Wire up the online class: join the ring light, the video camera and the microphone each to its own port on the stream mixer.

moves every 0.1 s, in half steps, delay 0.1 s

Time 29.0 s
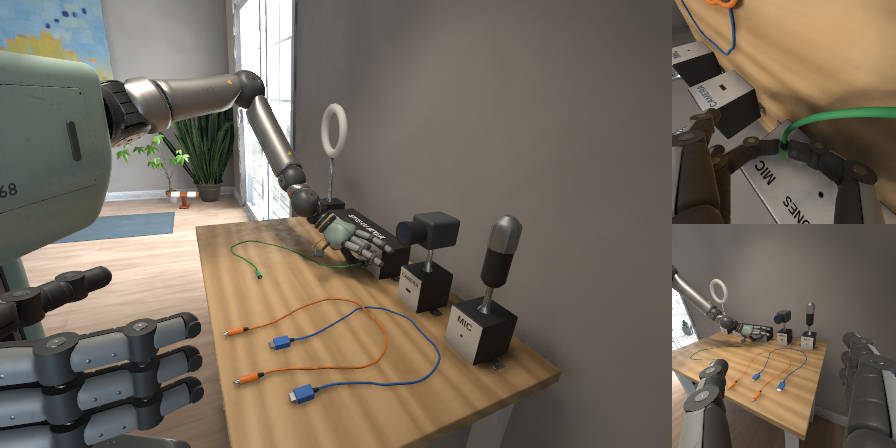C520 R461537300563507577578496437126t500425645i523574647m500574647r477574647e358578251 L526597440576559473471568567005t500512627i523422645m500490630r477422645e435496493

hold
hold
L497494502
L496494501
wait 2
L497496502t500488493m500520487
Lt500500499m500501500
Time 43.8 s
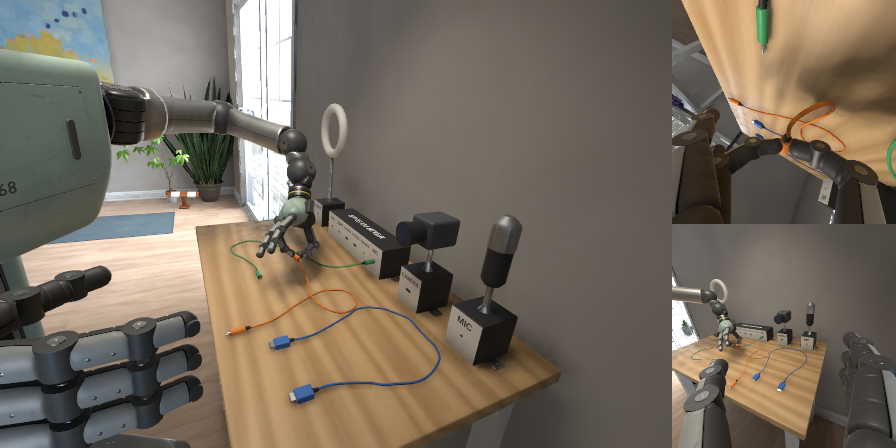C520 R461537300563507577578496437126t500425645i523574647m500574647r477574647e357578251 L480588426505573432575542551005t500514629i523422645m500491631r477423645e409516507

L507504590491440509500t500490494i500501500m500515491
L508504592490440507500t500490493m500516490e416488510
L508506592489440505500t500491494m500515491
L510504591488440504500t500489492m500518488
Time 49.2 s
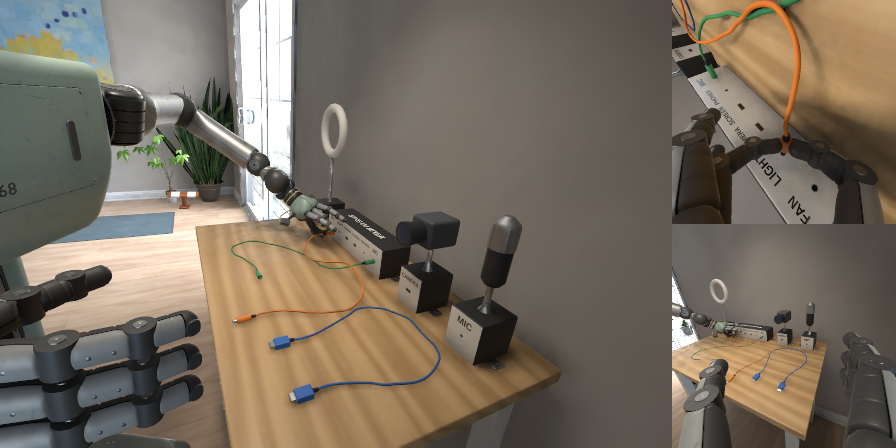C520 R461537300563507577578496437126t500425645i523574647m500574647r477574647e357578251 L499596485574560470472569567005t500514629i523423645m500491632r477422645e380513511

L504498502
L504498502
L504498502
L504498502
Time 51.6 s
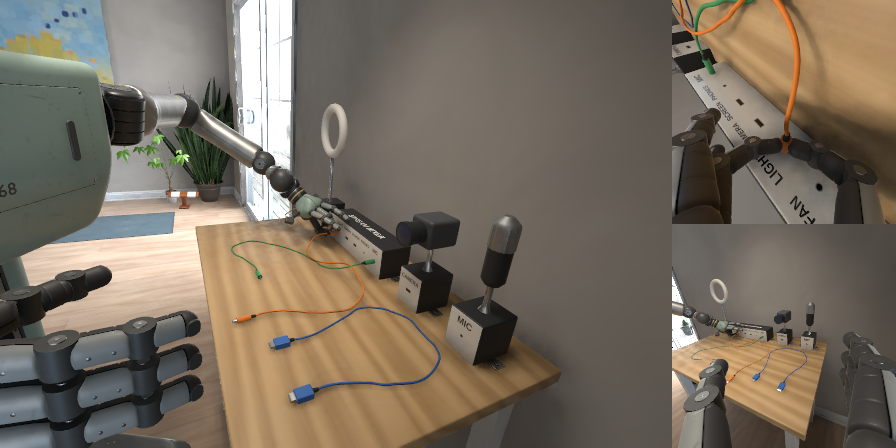C520 R461537300563507577578496437126t500425645i523574647m500574647r477574647e357578251 L502596486574560470472568567005t500513630i523423645m500491632r477422645e382513511

Lt500479483m500532471
L500496500t500490494m500516490
L497496500t500501500m500501500
Lm500499500
Lt500501500
Lt500502500m500498500
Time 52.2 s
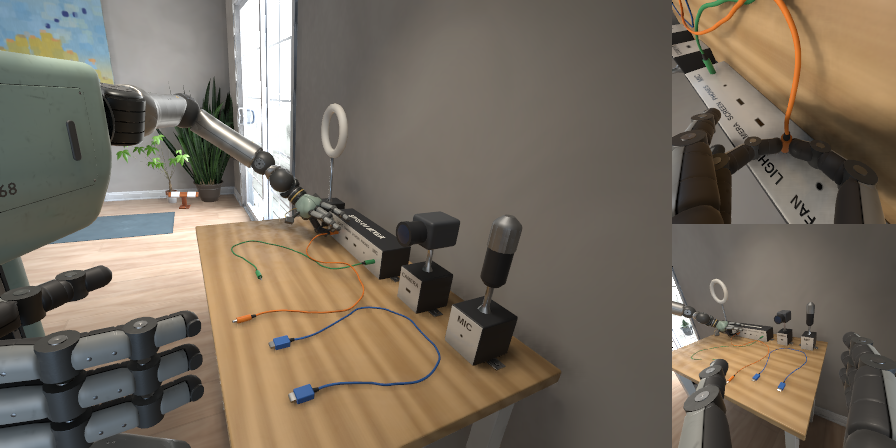C520 R461537300563507577578496437126t500425645i523574647m500574647r477574647e357578251 L502596486574560470472568567007t500515630i523423645m500490632r477422645e382513511

Lt500503500i500497499m500497500r500497499
Lt500505500i500492496m500493500r500492496
Lt500507499i500486492m500491499r500487493
L498502497500498497500t500505499i500483489m500493499r500486492
L498508494t500503499i500485490r500487492
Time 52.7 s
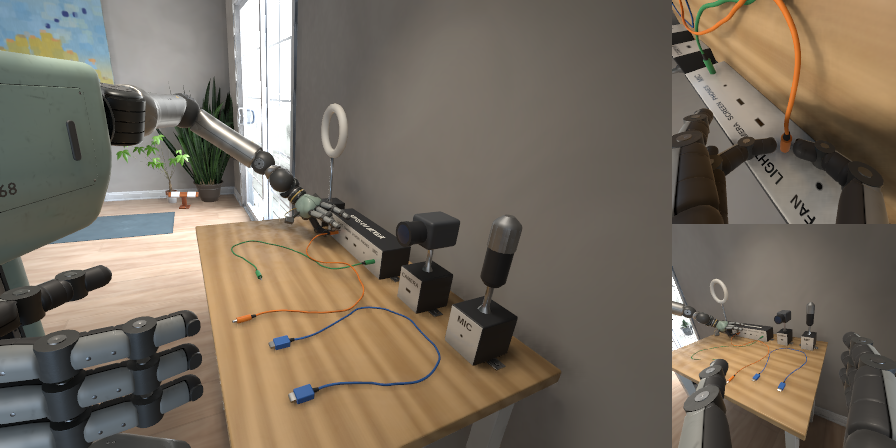C520 R461537300563507577578496437126t500425645i523574647m500574647r477574647e357578251 L502596486574560470472569567020t500520629i523411639m500482631r477411639e382513511

L498506494i500489492r500490493
Li500492494r500491493
Lt500500501r500493495
hold
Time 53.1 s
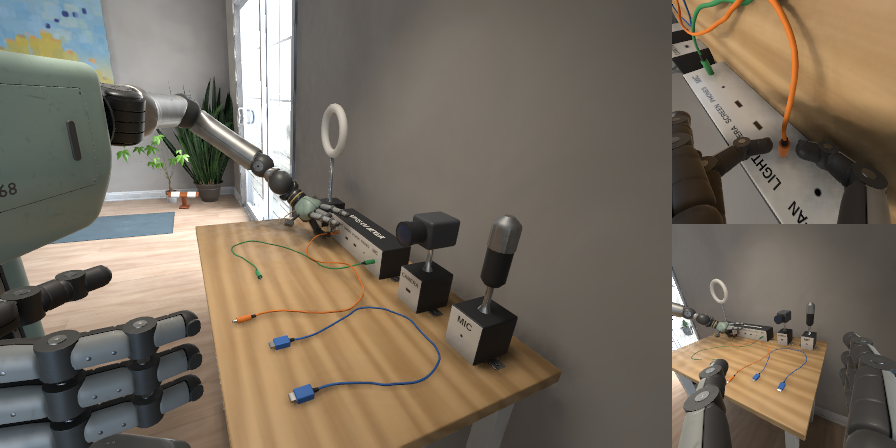C520 R461537300563507577578496437126t500425645i523574647m500574647r477574647e357578251 L502597486575560470472569567023t500521628i523398630m500481631r477400631e382513511

L499498498t500498501m500501500
Lt500495500m500505500
L502498499t500495500
Lt500495500m500505500
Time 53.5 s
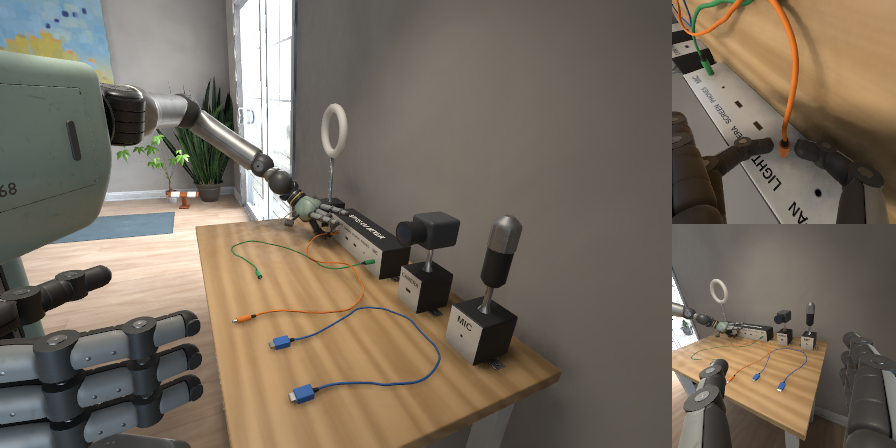C520 R461537300563507577578496437126t500425645i523574647m500574647r477574647e357578251 L502597486575560470472569567016t500518629i523398629m500484631r477398629e382513511

Lm500505500
Lt500497500m500505500
Lt500497500m500505500
Lt500501499m500501499
Lt500494495i500501501m500512492r500502501
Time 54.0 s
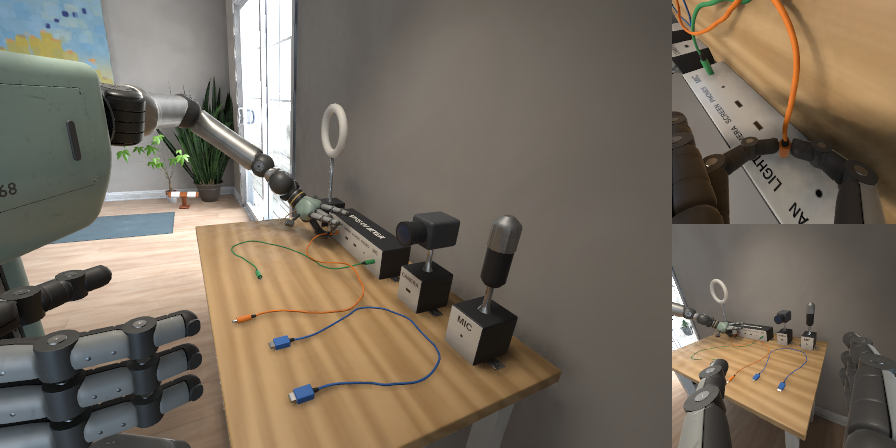C520 R461537300563507577578496437126t500425645i523574647m500574647r477574647e357578251 L502597485575560470472569567009t500515630i523398629m500489632r477398629e382513511

Lt500485489i500504503m500525481r500504504
Lt500477482i500507506m500533469r500506505
Lt500478484i500507505m500531472r500506505
L501496502t500478484i500506505m500533471r500506505
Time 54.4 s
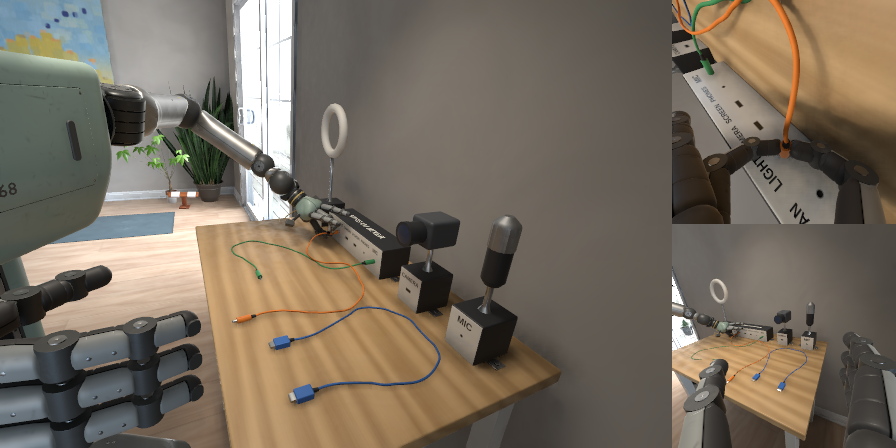C520 R461537300563507577578496437126t500425645i523574647m500574647r477574647e357578251 L502597485575560470472569567006t500514628i523402633m500490629r477402633e383513511

L504494502i500506505r500506505
L508494504i500507504m500533470r500507505
L509494506t500478483i500506504m500533469r500505504
L513494508i500505503
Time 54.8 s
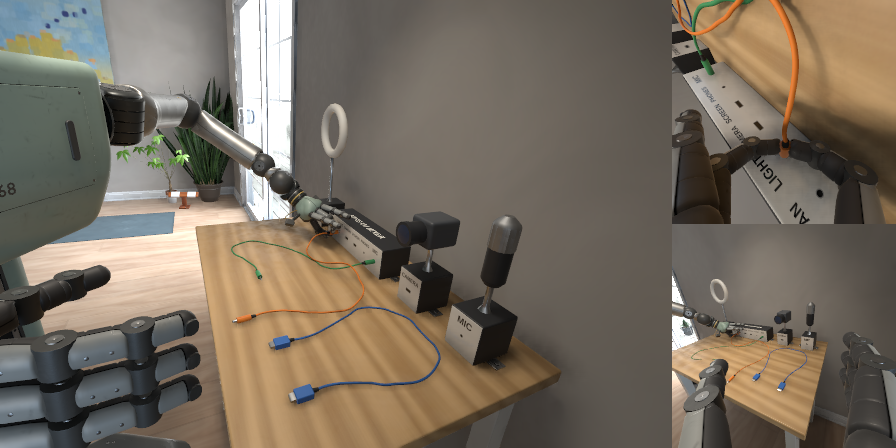C520 R461537300563507577578496437126t500425645i523574647m500574647r477574647e357578251 L502597485574560470472569567005t500513628i523410639m500490630r477409639e383513511

L514494510i500507504r500502501
L515494511
L515492511
L515492511
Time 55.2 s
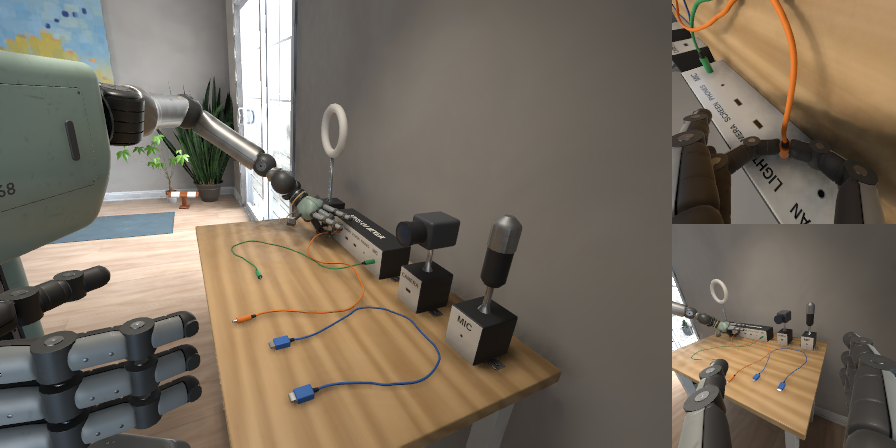C520 R461537300563507577578496437126t500425645i523574647m500574647r477574647e357578251 L503597486574560470472569567005t500513628i523417643m500490630r477415643e384514511

L518492512i500503501
L519490513
hold
Li500503501r500495497
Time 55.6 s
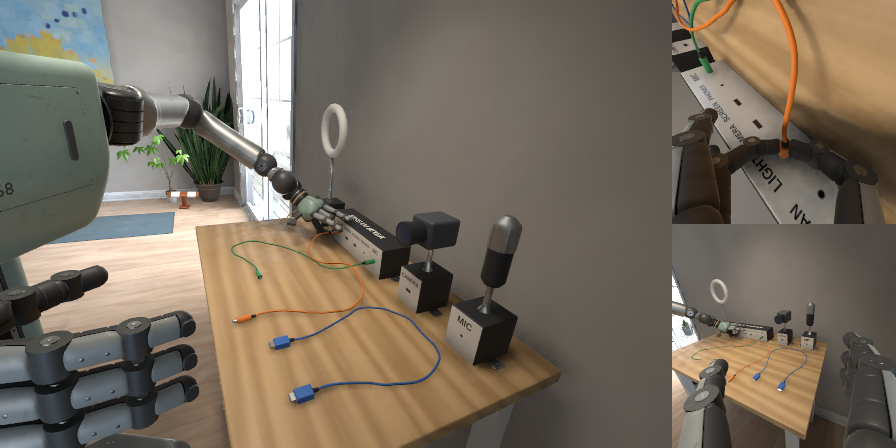C520 R461537300563507577578496437126t500425645i523574647m500574647r477574647e357578251 L504597486574560470471569567005t500513628i523420644m500490630r477417643e385514511

hold
hold
L515492511
L511492509
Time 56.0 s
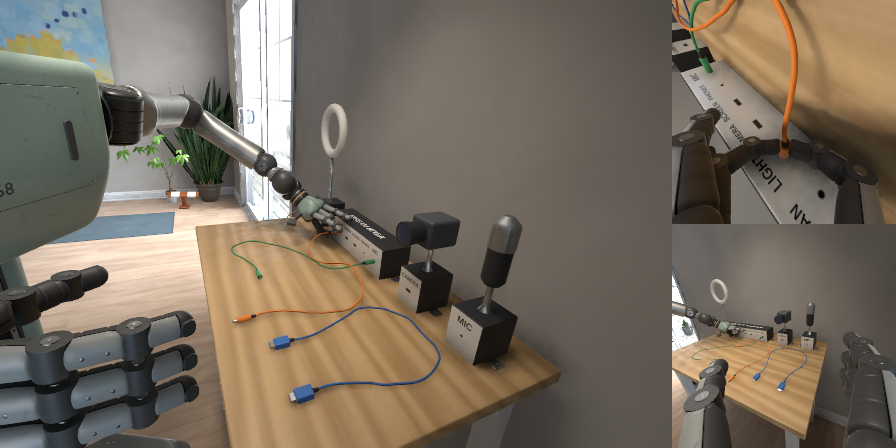C520 R461537300563507577578496437126t500425645i523574647m500574647r477574647e357578251 L504597486574560470472569567005t500513628i523422645m500490630r477412641e385514511

L507492507
L503492505
L501494502
L497494500
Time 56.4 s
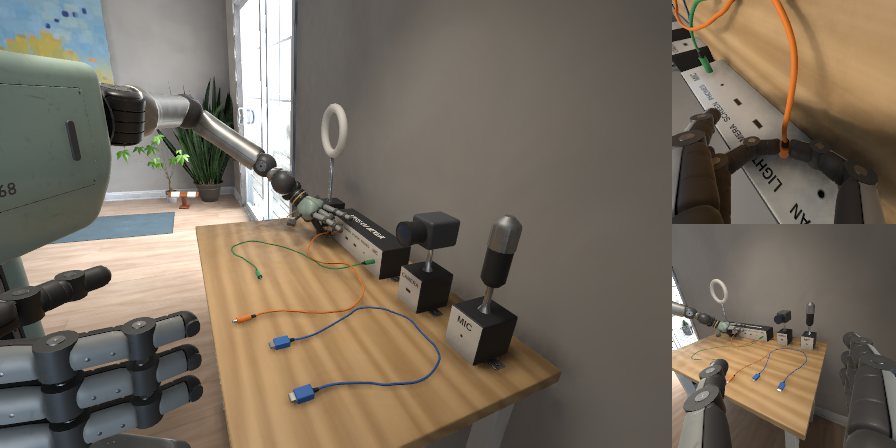C520 R461537300563507577578496437126t500425645i523574647m500574647r477574647e358578251 L503597486574560470472569567005t500513628i523423645m500490630r477412641e384513511

hold
L497494500
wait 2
L496496498
L493496497
hold
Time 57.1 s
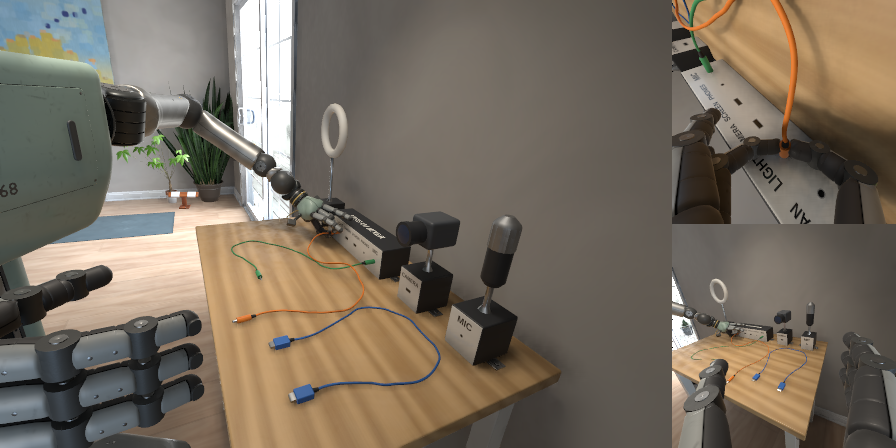C520 R461537300563507577578496437126t500425645i523574647m500574647r477574647e357578251 L503597486575559470472569567005t500513628i523423645m500490630r477412641e383513511

hold
hold
hold
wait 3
L496496498t500488492m500520486
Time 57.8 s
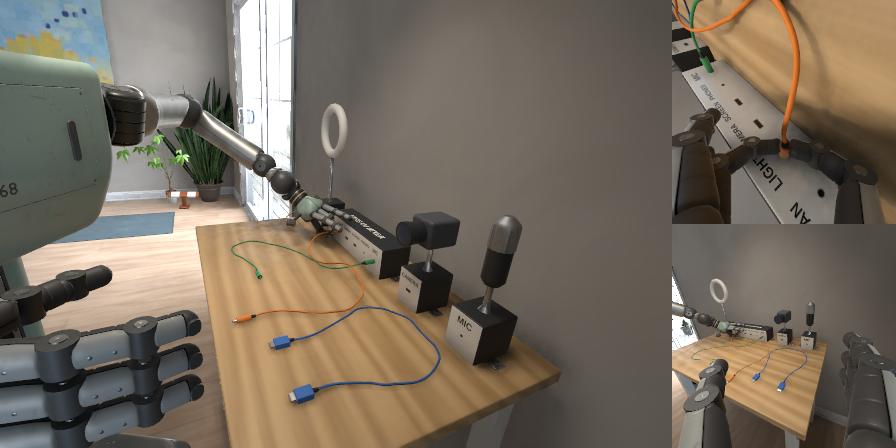C520 R461537300563507577578496437126t500425645i523574647m500574647r477574647e357578251 L503597486575560470472569567005t500513628i523423645m500490630r477412641e383513511

L497496500t500500501m500501500
Lt500501500m500500501
hold
Lt500501499m500500499
Lt500501499m500500499
Lt500504499i500498499m500495499
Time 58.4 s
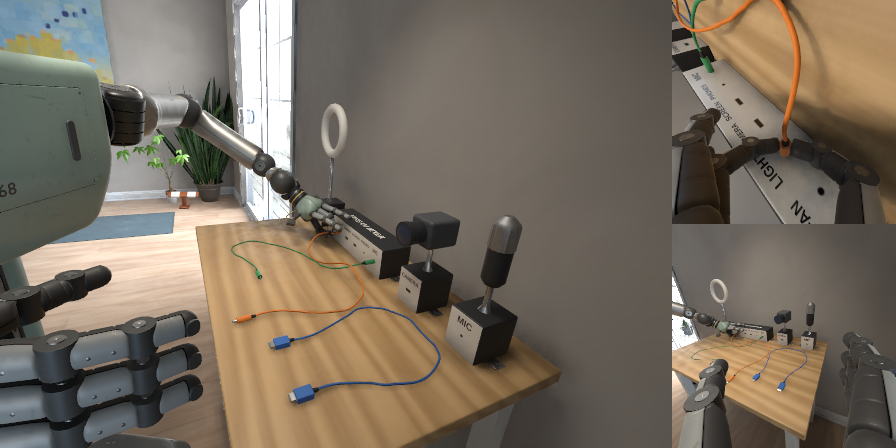C520 R461537300563507577578496437126t500425645i523574647m500574647r477574647e357578251 L503597486575559470472569567009t500516629i523423645m500488631r477412641e383513511

L496496498t500508500i500488494m500491499r500493495
L484488492502500499500i500483491m500491499r500494496
L470478485506500501500t500503501m500495500r500489492
L454468476516500506500i500487491m500499500
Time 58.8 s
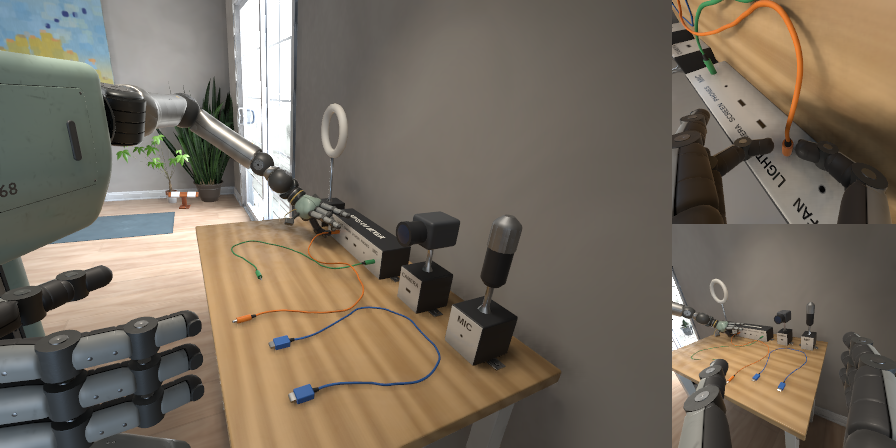C520 R461537300563507577578496437126t500425645i523574647m500574647r477574647e357578251 L500595484575560472472567568024t500522629i523408638m500480630r477406637e379512510

L445464468526506509500i500491493r500492494
L453468450528524505500t500499500i500492493r500494494
L464480435525542497500r500496496e486498498
L473488426519552492500r500497497
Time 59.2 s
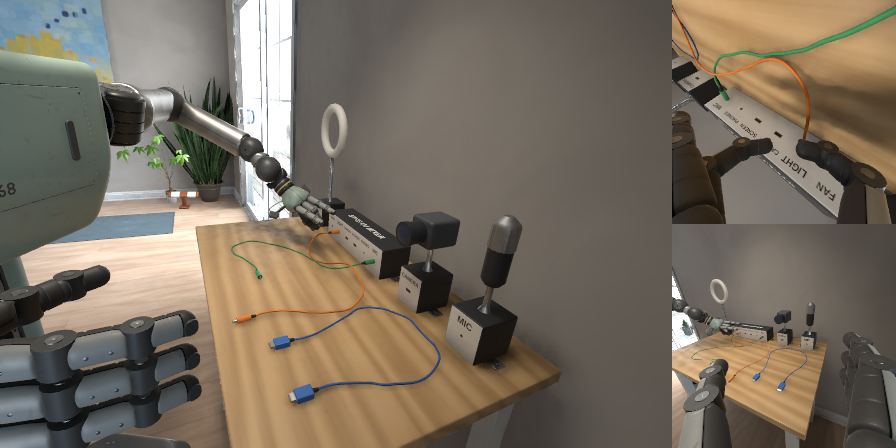C520 R461537300563507577578496437126t500425645i523574647m500574647r477574647e357578251 L490589474569567472483552584023t500521629i523399631m500481630r477399631e372510510

L475490422513556491500
L476492424512558489500
L476492424511560488500
L477492426507558485500
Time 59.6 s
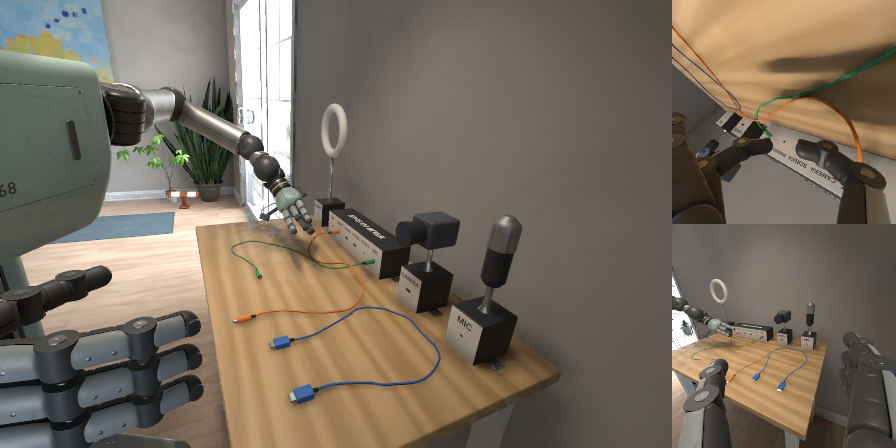C520 R461537300563507577578496437126t500425645i523574647m500574647r477574647e357578251 L485587457557566451525543587022t500521629i523398629m500481630r477398629e375509510

L477492426504558485500
L476492424504558485500
L477494426504558485500
L476496428502560486500
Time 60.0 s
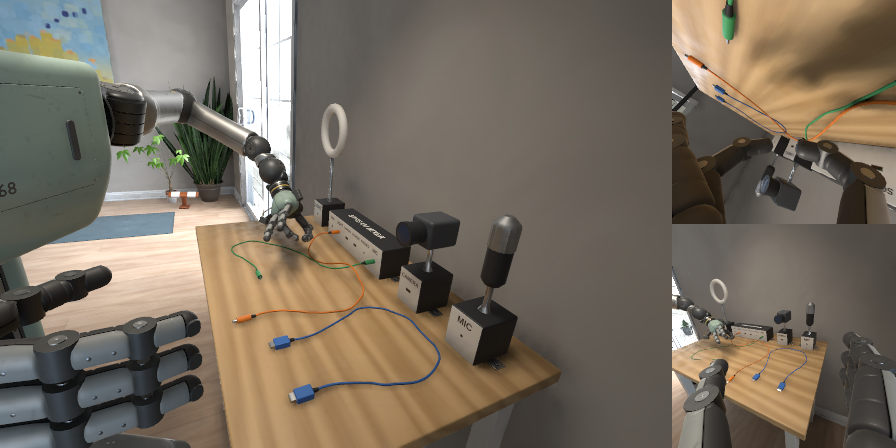C520 R461537300563507577578496437126t500425645i523574647m500574647r477574647e357578251 L480586440538562432564535568022t500521629i523398629m500481630r477398629e383510511

L478496430504560488500
L478500430505560489500
L479504432507558493500
L480506433510558493500
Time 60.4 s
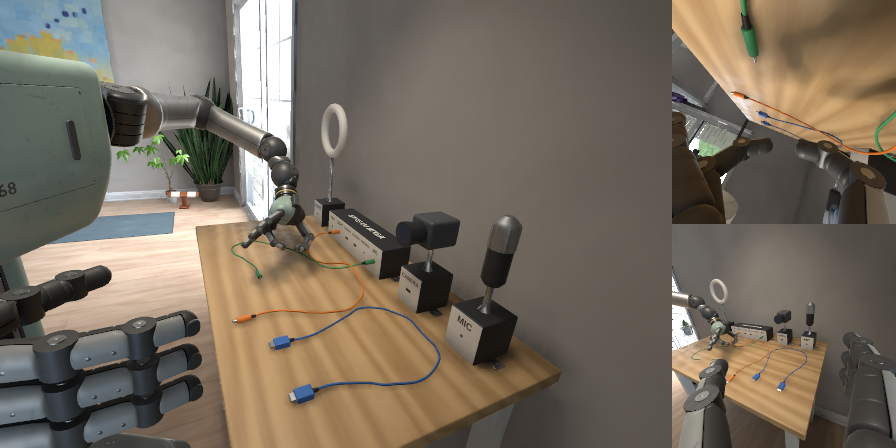C520 R461537300563507577578496437126t500425645i523574647m500574647r477574647e357578251 L475586425509563423590527533022t500521629i523398629m500481630r477398629e400515509

L480506431509558491500
L480506431508560490500e608512466
L480504433508560490500
L480504433506558488500
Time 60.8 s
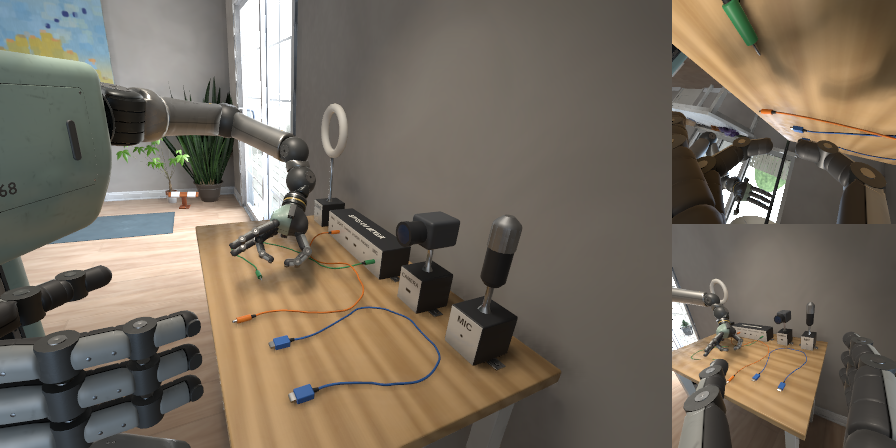C520 R461537300563507577578496437126t500425645i523574647m500574647r477574647e357578251 L470588410480568429598519491022t500521629i523398629m500481630r477398629e422518502

L478506430505558489500
L479506432504558488500
L481506435502556489500
L480508441500554490500
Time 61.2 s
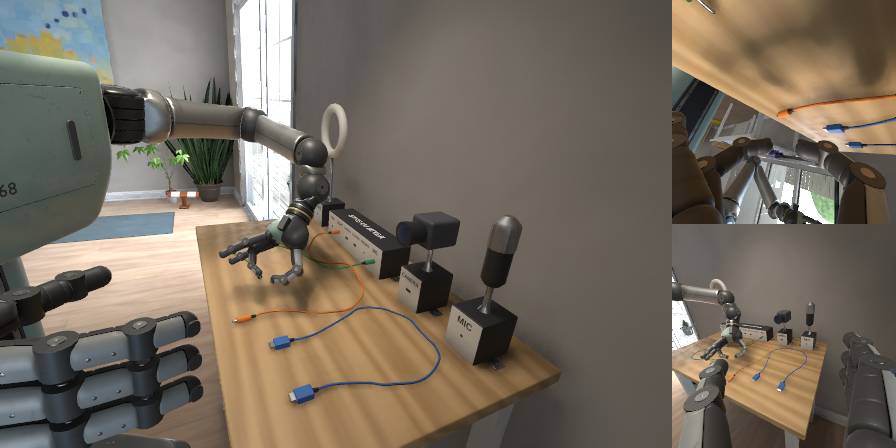C520 R461537300563507577578496437126t500425645i523574647m500574647r477574647e357578251 L465590395458572445586512450022t500521629i523398629m500481630r477398629e443518488

L483510451500550490500e575482423
L485514469501542492500e560482433
L490518485503536493500
L488520494504532495500e535484446
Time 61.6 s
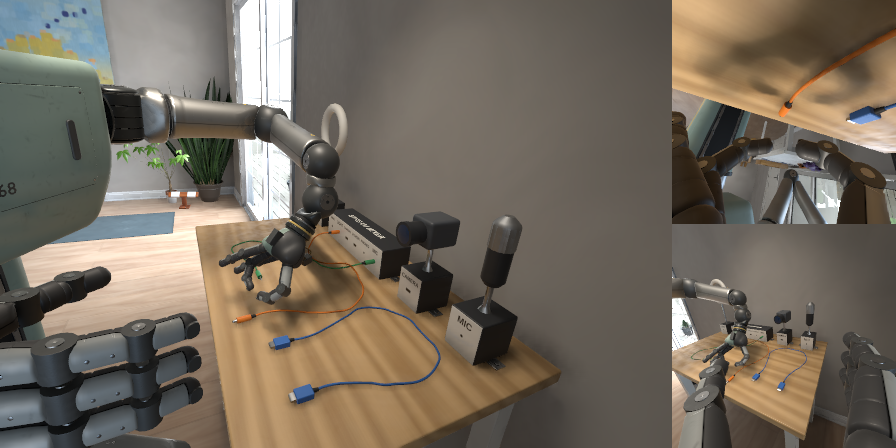C520 R461537300563507577578496437126t500425645i523574647m500574647r477574647e357578251 L462593388446576462565508424022t500521629i523398629m500481630r477398629e457515473

L490516497504526495500e529474455
L494512499503520498500e525480463
L494508499502514499500
L496504501502508499500
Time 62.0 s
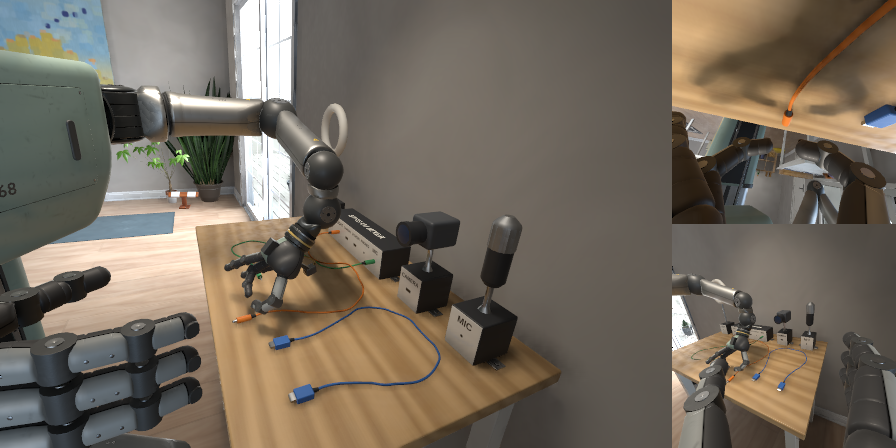C520 R461537300563507577578496437126t500425645i523574647m500574647r477574647e357578251 L461596387443577473552509415022t500521629i523398629m500481630r477398629e461512465

L498500501
hold
hold
L493512497500502497500
L489526495503504493500
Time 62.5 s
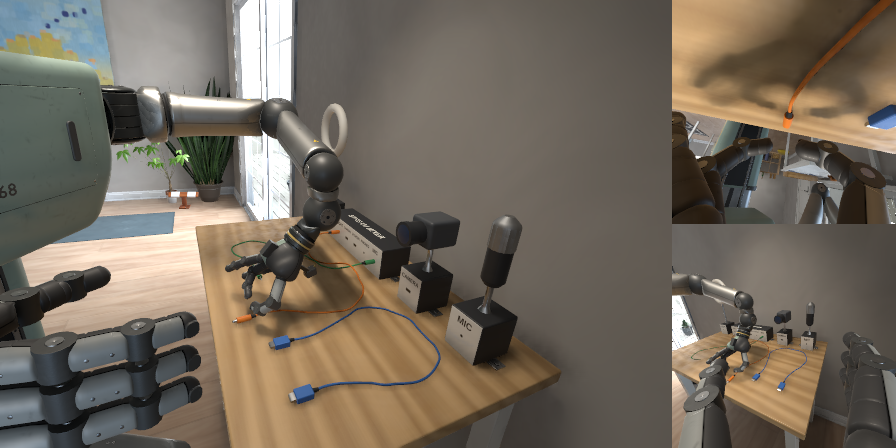C520 R461537300563507577578496437126t500425645i523574647m500574647r477574647e357578251 L461597387443578474551509414022t500521629i523398629m500481630r477398629e462512464

L488532496503504493500
L492530499502502496500
L494524499
L497516500
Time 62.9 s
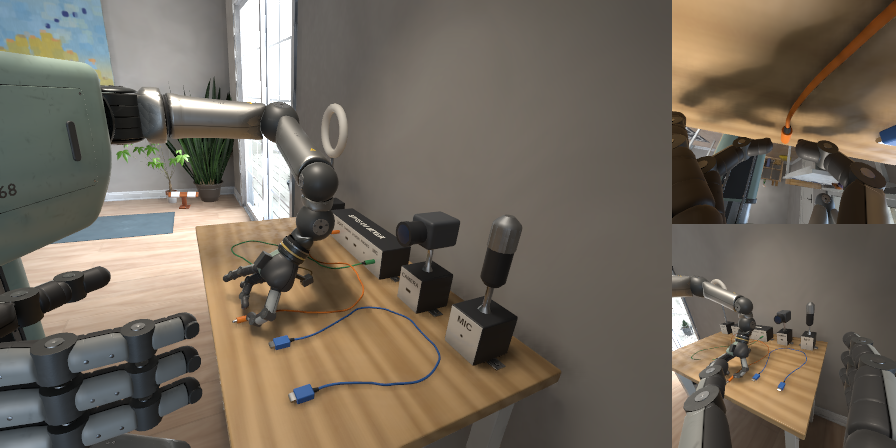C520 R461537300563507577578496437126t500425645i523574647m500574647r477574647e357578251 L459604387445580477549509413022t500521629i523398629m500481630r477398629e463515462

L498510501
hold
hold
Lt500500501
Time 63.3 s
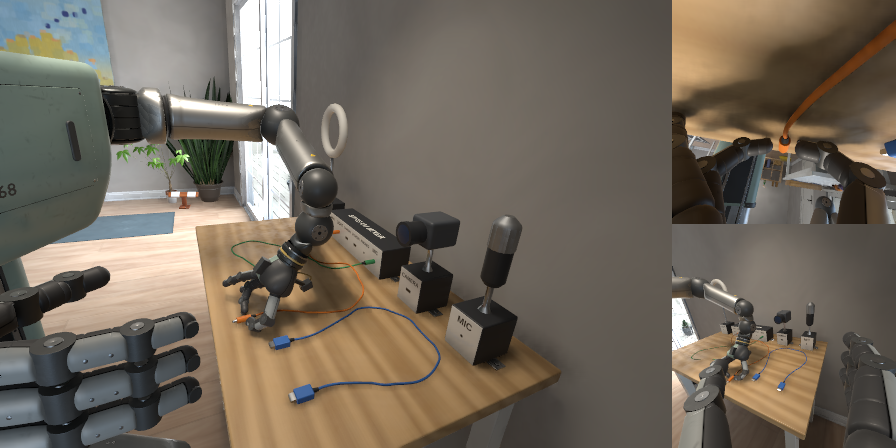C520 R461537300563507577578496437126t500425645i523574647m500574647r477574647e357578251 L459605386445580477549509413022t500520628i523397629m500481630r477398629e463515462

Lt500499501m500501500
Lt500496501m500505500
hold
Lm500505500
Lt500497500m500505500
Lt500497500m500505500
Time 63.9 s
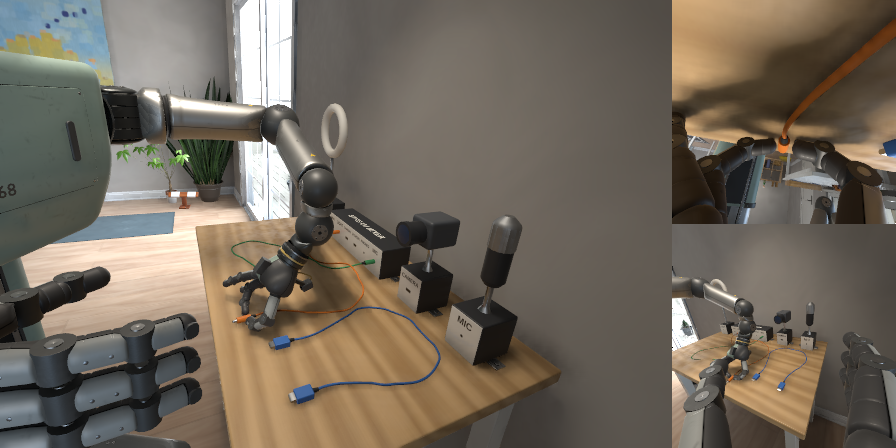C520 R461537300563507577578496437126t500425645i523574647m500574647r477574647e357578251 L459605386445580477549509413014t500517628i523397629m500486630r477398629e463515462

Lm500505500
Lt500497500m500505500
Lt500496501m500500501
Lt500501500m500502499
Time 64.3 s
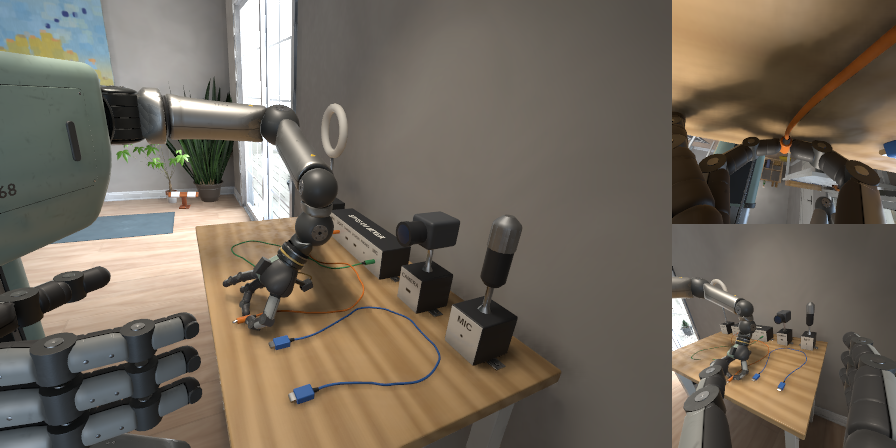C520 R461537300563507577578496437126t500425645i523574647m500574647r477574647e357578251 L459605386445580477549509413007t500515628i523397629m500490631r477398629e463515462

Lt500499499i500504503m500505497r500503503
Lt500498498i500506505m500508495r500506505
Li500506505m500507496
Lt500496499i500506505m500507497r500506505
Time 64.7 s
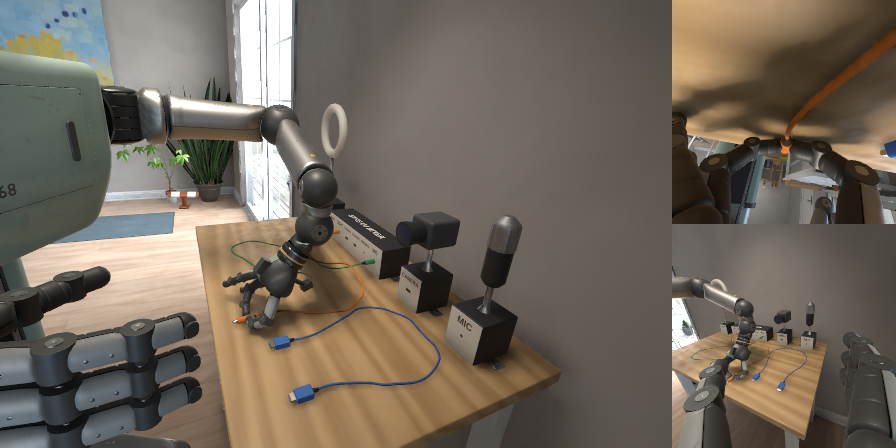C520 R461537300563507577578496437126t500425645i523574647m500574647r477574647e357578251 L459605386445580477549509413006t500515628i523399630m500491630r477401632e463515462

Li500506505r500506505
Li500506505r500507505
L498500501499500498500t500496498i500506505m500507496r500507505
Li500506505r500507504
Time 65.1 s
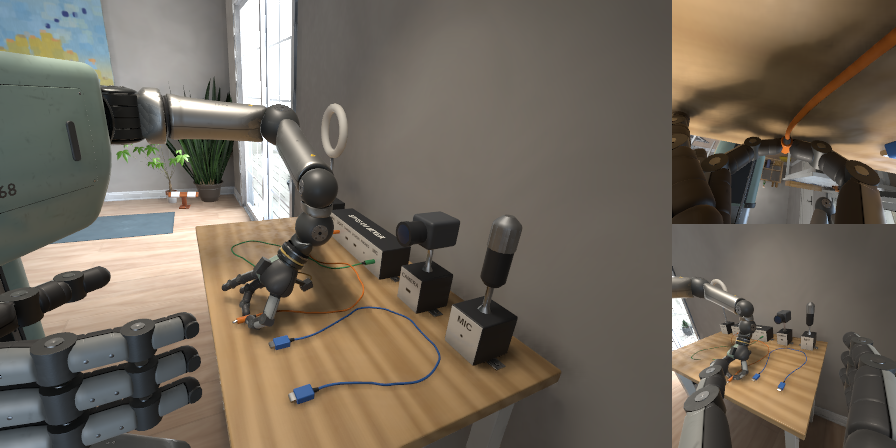C520 R461537300563507577578496437126t500425645i523574647m500574647r477574647e357578251 L459605386445581478549509413006t500515628i523400631m500491631r477408638e463515462

L498498501t500494497m500510494r500506504
L499480506497496500500t500488493i500506505m500518487r500503502
L499462516498490501500t500482488i500506505m500526478r500503502
L499464540501476502500i500507505m500526479
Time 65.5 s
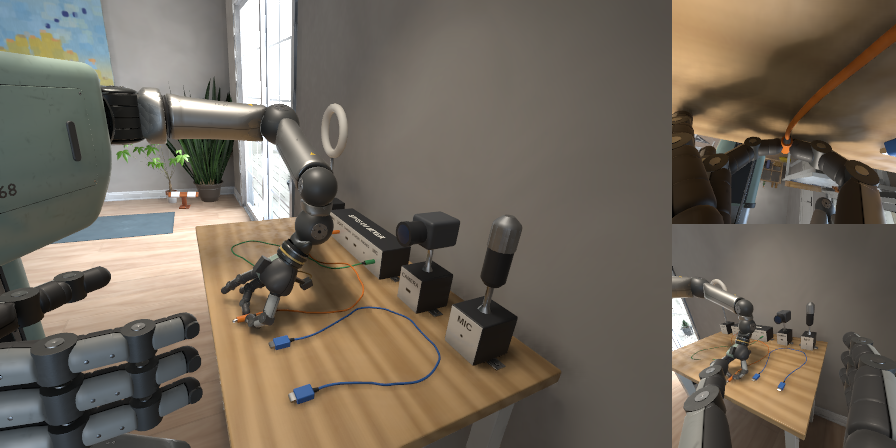C520 R461537300563507577578496437126t500425645i523574647m500574647r477574647e357578251 L459602387446581476551509414006t500515629i523404635m500491631r477414641e461514465

L502474562502462503500t500485491i500507505m500522484r500504502
L503478581502450503500t500489494i500507504m500518489r500505502
L501482592503444505500t500491495i500507504m500515491r500504502
L502482596505442507500i500506504m500516490r500503501
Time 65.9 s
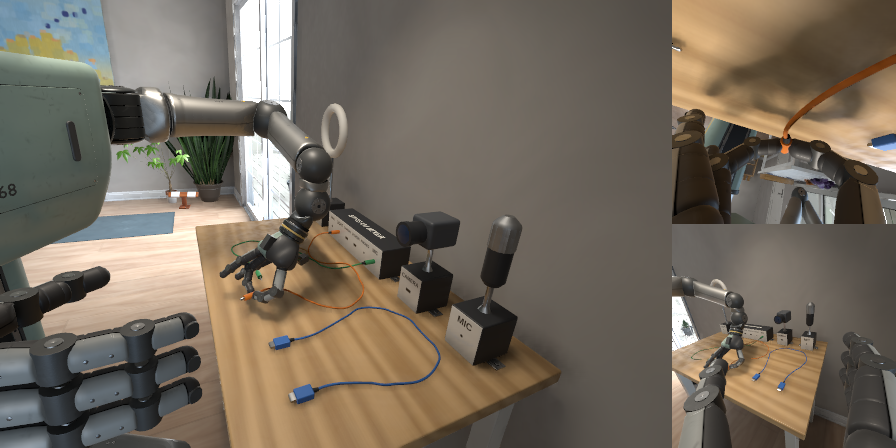C520 R461537300563507577578496437126t500425645i523574647m500574647r477574647e357578251 L460597401454580462575512435005t500514629i523412640m500491631r477419644e445514487

L503482598505440507500t500491494i500507504r500503501
L504480600502438506500
L503480598502440506500i500501500r500502501
L503480601501438509500i500501500
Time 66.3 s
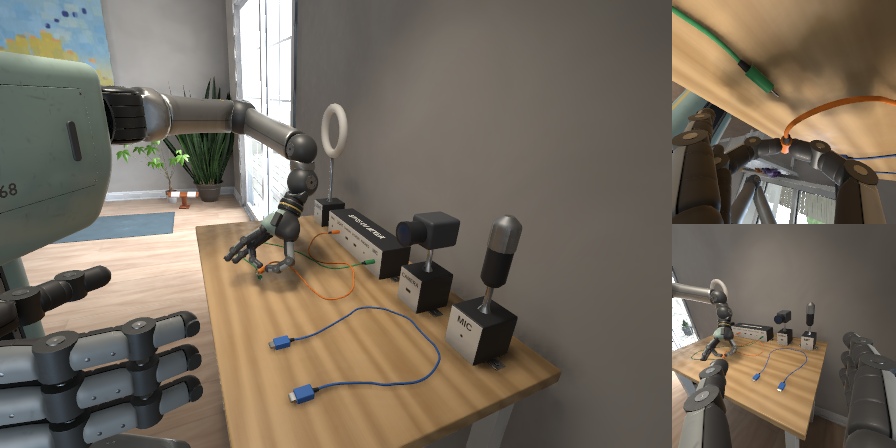C520 R461537300563507577578496437126t500425645i523574647m500574647r477574647e357578251 L461593423472579446595517475005t500514629i523419644m500491631r477422645e418514504

L503482598500438507500
L504482600500438507500i500502501
L505482597499438508500t500490494i500503501m500517489
L503488598497438507500m500516489e398506511
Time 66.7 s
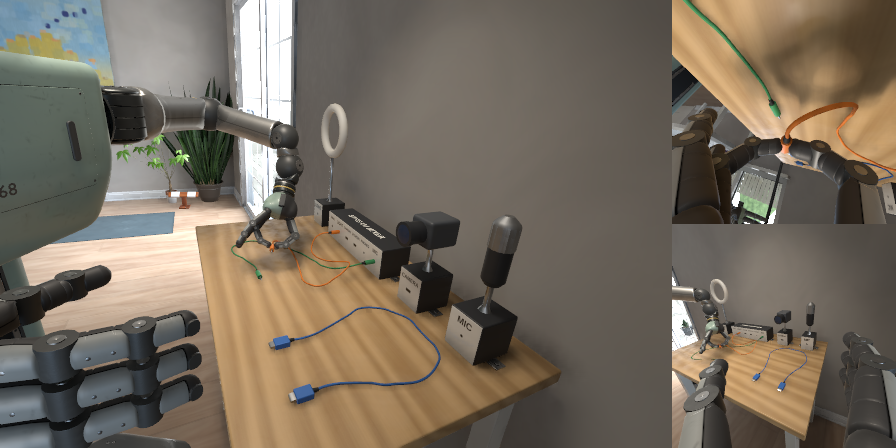C520 R461537300563507577578496437126t500425645i523574647m500574647r477574647e357578251 L463589445495578438595523521005t500514629i523420644m500491631r477423645e393514510

L505496597497440507500m500517489e409512503
L505502597497438507500t500491494m500515490e416512498
L503506598496438505500e418508492
L505506597495438503500t500490494m500517489e426508489
